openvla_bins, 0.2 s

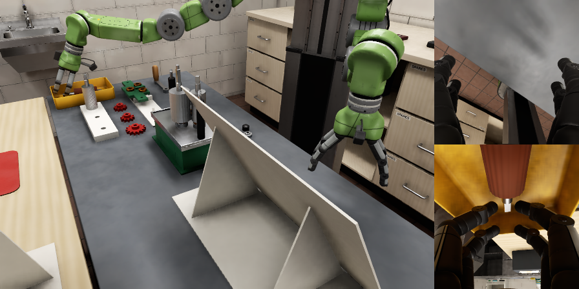R -575 -203 1205, -43 83 35, 30 50 -82, 21, tips 18 -18 146, 18 19 147, -18 18 146, -18 -18 146. L 290 54 723, 1 85 52, -93 -19 33, 126, tips 18 74 147, 18 -74 147, -18 -74 147, -18 74 147. Base. Camera 1345, -1 -85 -52

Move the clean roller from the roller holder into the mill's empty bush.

142 112 124 131 135 117 42 128 128 128 128 128 128 128 128 128 128 128 128 128 128 128 128 128 128 255 128 128 128 128 128 128 128 128 128 128 128 128 128 128 128
